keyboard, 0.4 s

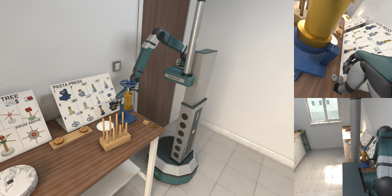R -151 617 1050, 0 100 0, -88 0 -47, 21, tips 17 22 106, 17 72 107, 6 43 74. Base. Camera 1528, 4 45 89, 100 -8 0

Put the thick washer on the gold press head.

> a1 f13 w1 i1 q1 j1
